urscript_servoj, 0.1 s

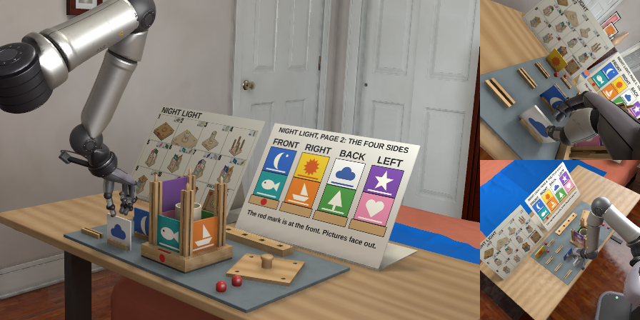R joints 125 24 11 133 -148 -53 155, 404 -185 93, 0 1 -100, 90 -43 -1, 16, tips 13 25 105, 20 54 106, 6 54 105, -8 33 55. Torso joints 823. Base. Camera -966 -888 526, 94 29 -20, 30 -95 4
servoj([2.1827, 0.4199, 0.1917, 2.3167, -2.5879, -0.9223, 2.6974])
rq_move(204)
set_thumb([0.013, 0.025, 0.105])
set_index([0.020, 0.054, 0.106])
set_middle([0.006, 0.054, 0.105])
set_ring([-0.008, 0.033, 0.055])
set_torso([0.823])
set_base([0.000, 0.000, 0.0000])

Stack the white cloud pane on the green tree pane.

servoj([2.1203, 0.4493, 0.2142, 2.2845, -2.6125, -0.9506, 2.6846])
rq_move(233)
set_thumb([0.013, 0.030, 0.105])
set_index([0.020, 0.047, 0.106])
set_middle([0.006, 0.049, 0.105])
set_ring([-0.008, 0.034, 0.055])
set_base([0.000, 0.000, 0.0007])
